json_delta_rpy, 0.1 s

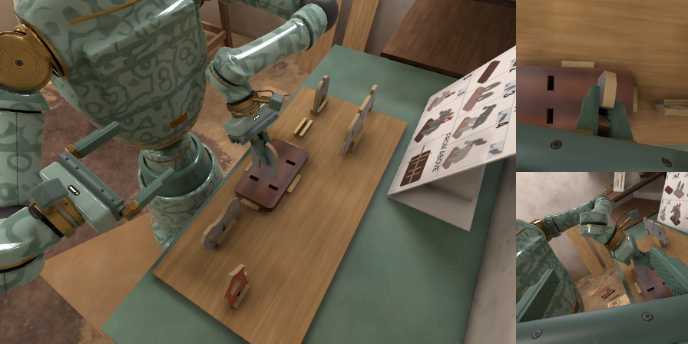R 412 -212 317, -9 99 -7, 96 7 -26, 110. L 471 21 128, 48 -3 -88, -3 -100 3, 9. Camera 771 -308 681, -42 41 -81, 75 66 -5

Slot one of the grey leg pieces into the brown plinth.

{"left": {"position": {"x": 1.4, "y": -5.1, "z": -0.5}, "rotation": {"roll": 0.1, "pitch": 0.1, "yaw": 3.0}, "grip": 0.00}}
